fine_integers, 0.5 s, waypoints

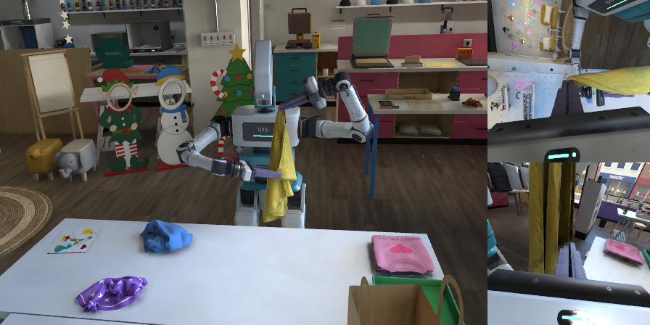R 458 111 991, -39 88 -26, 91 41 2, 3. L 413 128 1274, -3 -91 -40, -29 39 -87, 3. Base. Camera 2219 349 1725, -91 -20 -35, -20 98 -4
45813,11136,99065,-10229,-16138,-8134,274,41259,12787,127403,3426,-24651,15976,256,0,0,0

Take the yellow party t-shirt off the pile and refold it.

46448,535,100050,-14729,-19942,-9694,128,41959,18824,122031,11399,-25716,14814,0,10,5,-1
